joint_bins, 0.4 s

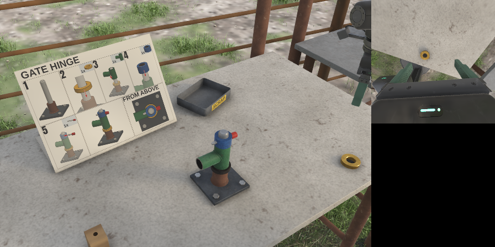R joints 38 24 89 0 67 -38, 371 -324 213, 0 0 -100, 0 -100 0, 110. Torso joints 481. Camera 363 615 742, 40 -67 -62, -86 -52 0

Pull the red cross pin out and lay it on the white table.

123 127 128 128 129 126 174 128
